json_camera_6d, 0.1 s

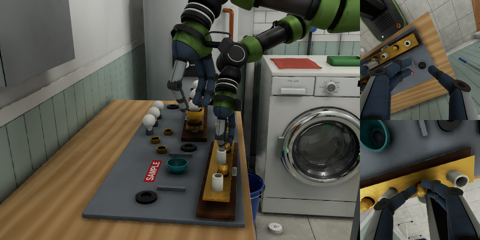R 122 67 1002, 2 94 33, 36 -31 88, 13, tips 0 -15 143, 12 11 144, -12 19 146. L 25 -38 714, 1 94 33, -67 25 -70, 33, tips 0 25 145, 12 -25 147, -12 -25 147. Base. Camera 470, -1 -94 -33
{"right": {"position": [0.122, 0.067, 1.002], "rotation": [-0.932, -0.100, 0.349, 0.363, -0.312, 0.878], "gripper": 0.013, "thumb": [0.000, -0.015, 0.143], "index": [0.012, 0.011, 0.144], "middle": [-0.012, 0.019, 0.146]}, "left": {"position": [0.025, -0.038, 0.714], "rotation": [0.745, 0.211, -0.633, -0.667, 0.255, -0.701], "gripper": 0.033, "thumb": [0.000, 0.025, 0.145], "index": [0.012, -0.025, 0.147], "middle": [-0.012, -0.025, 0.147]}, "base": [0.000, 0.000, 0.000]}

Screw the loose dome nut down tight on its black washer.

{"right": {"position": [0.126, 0.069, 1.002], "rotation": [-0.844, -0.167, 0.509, 0.536, -0.287, 0.794], "gripper": 0.000, "thumb": [0.000, 0.002, 0.136], "index": [0.012, 0.002, 0.141], "middle": [-0.012, -0.002, 0.139]}, "left": {"position": [0.025, -0.038, 0.714], "rotation": [0.745, 0.211, -0.633, -0.667, 0.254, -0.701], "gripper": 0.033, "thumb": [0.000, 0.025, 0.146], "index": [0.012, -0.025, 0.147], "middle": [-0.012, -0.024, 0.147]}, "base": [0.000, 0.000, 0.000]}
